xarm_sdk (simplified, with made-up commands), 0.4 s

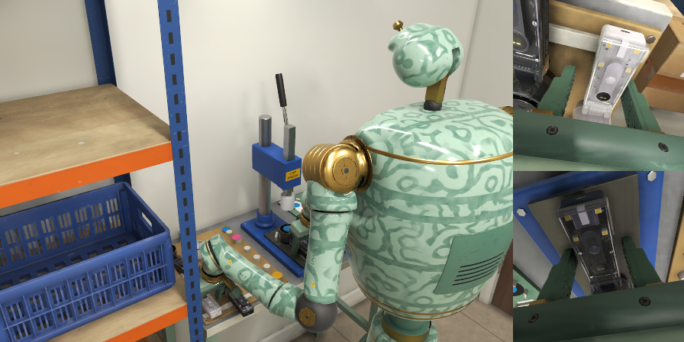R 351 129 22, 25 5 -97, -18 98 1, 52. L 265 468 5, 28 5 -96, -20 98 0, 52. Base. Camera -699 732 930, 81 -35 -47, -39 -92 0
right.set_servo_cartesian([350.5, 129.2, 22.3, 179.7, 15.0, -170.0])
right.set_gripper_position(403)
left.set_servo_cartesian([265.2, 467.5, 5.4, -179.8, 16.7, -168.7])
left.set_gripper_position(401)
base.move(0.0, 0.0, 0.0)

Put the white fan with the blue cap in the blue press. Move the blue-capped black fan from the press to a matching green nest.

right.set_servo_cartesian([350.9, 129.0, 22.0, 179.6, 15.0, -170.1])
right.set_gripper_position(402)
left.set_servo_cartesian([265.1, 467.2, 5.0, -179.6, 16.5, -168.6])
base.move(-0.1, 0.0, 0.0)
